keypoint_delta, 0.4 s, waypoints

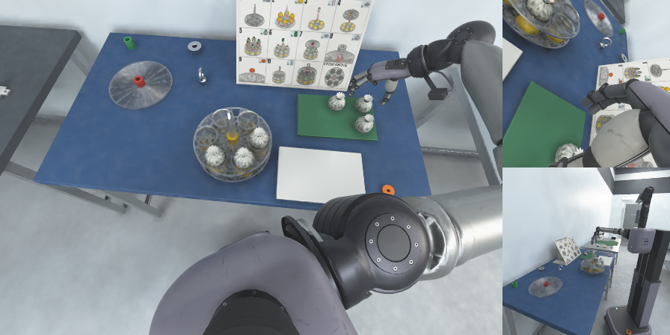R 308 456 399, -1 100 0, -91 0 42, 69, tips 13 -2 105, 20 80 105, 6 80 105, -8 34 55. Base. Head -24 67. Camera 645, 0 92 39, 100 0 0

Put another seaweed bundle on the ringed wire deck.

R572600521504498493503500510t500500500i500500500m500500500r500500500 B500500500
